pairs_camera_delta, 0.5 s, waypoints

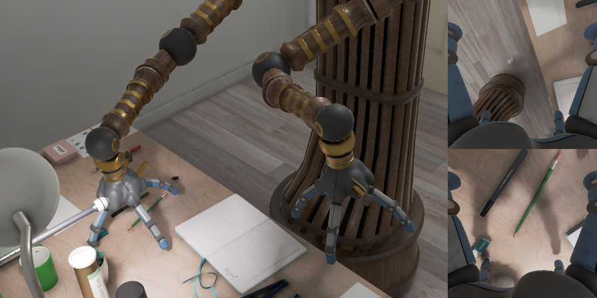R -239 201 1531, 19 76 63, 64 39 -66, 195, tips 0 -137 159, 138 0 162, 0 138 162, -139 0 161. L 301 179 1341, 23 84 50, -45 55 -71, 195, tips 0 136 159, 137 0 162, 0 -137 162, -137 0 162. Camera 1030, -10 -81 -57

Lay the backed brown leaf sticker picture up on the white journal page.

R: position x=+29 y=-12 z=+6 rotation rx=+2.3 ry=+1.1 rz=-2.5 thumb thumb_x=+0 thumb_y=+0 thumb_z=+0 index index_x=+0 index_y=+0 index_z=+0 middle middle_x=+0 middle_y=+0 middle_z=+0 ring ring_x=+1 ring_y=+0 ring_z=+0 | L: position x=+0 y=+0 z=+0 thumb thumb_x=+0 thumb_y=+1 thumb_z=+0 index index_x=+1 index_y=+0 index_z=-1 middle middle_x=+0 middle_y=-1 middle_z=-1 ring ring_x=-1 ring_y=+0 ring_z=-1
